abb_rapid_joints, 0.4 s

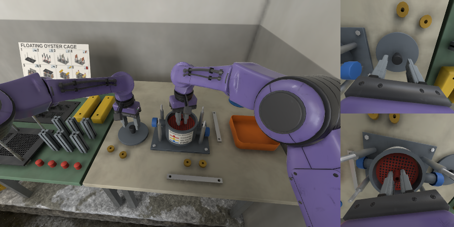R joints 131 -11 22 65 12 -79 33, 587 -41 100, -1 1 -100, -28 96 1, 20. L joints 123 21 41 76 -26 -80 42, 594 178 64, 0 0 -100, 25 97 0, 50. Torso joints 614. Base. Camera 134 1 556, 74 1 -68, 1 -100 0
T_ROB_R: MoveAbsJ [131.1,-10.7,22.3,64.6,12.1,-79.2,32.9], vmax, fine, tool0;
T_ROB_R: g_MoveTo 19.5;
T_ROB_L: MoveAbsJ [122.8,21.2,40.8,76.3,-26.0,-80.2,41.5], vmax, fine, tool0;
T_ROB_L: g_MoveTo 49.9;
Set_torso [613.5];
Set_base [0.0,0.0,0.0];

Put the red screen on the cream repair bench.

T_ROB_R: MoveAbsJ [136.6,-8.8,23.9,62.7,16.1,-88.8,35.9], vmax, fine, tool0;
T_ROB_R: g_MoveTo 0.0;
T_ROB_L: MoveAbsJ [128.6,16.4,44.0,71.2,-16.1,-91.8,46.4], vmax, fine, tool0;
T_ROB_L: g_MoveTo 39.9;
